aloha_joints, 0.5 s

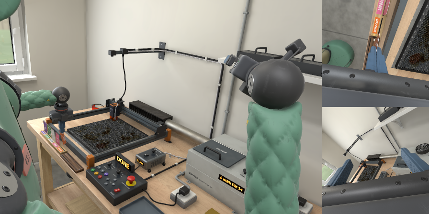R joints 46 20 -6 132 -116 78 30, 670 -111 676, 59 80 -10, 72 -57 -40, 110. L joints -52 50 53 119 -117 96 -81, 322 766 158, -2 6 -100, 97 25 0, 0. Torso joints 865. Base. Camera 170 -541 790, 47 81 -35, 87 -48 8
[-0.909, 0.868, 0.919, 2.073, -2.047, 1.675, -1.407, 0.00, 0.799, 0.349, -0.100, 2.299, -2.017, 1.368, 0.522, 1.00, 0.865, 0.000, 0.000, 0.000]

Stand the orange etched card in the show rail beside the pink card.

[-0.986, 0.961, 0.800, 2.137, -2.418, 1.677, -1.234, 0.00, 0.798, 0.349, -0.100, 2.300, -2.017, 1.368, 0.521, 1.00, 0.866, 0.000, 0.000, 0.000]
